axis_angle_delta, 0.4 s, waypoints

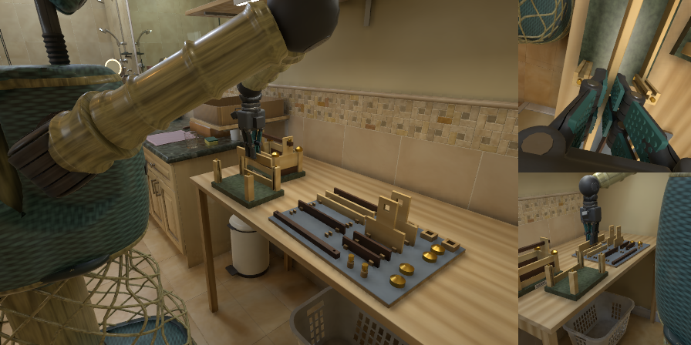R 546 75 189, 1 0 -100, 94 33 0, 7. Base. Camera 283 -859 491, 27 89 -36, 95 -30 -3

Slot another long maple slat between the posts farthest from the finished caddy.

position: -6.5 7.0 -2.7; rotation: 0.05 0.22 0.97 1.2; gripper: 0.0
base: 0.0 0.0 0.0
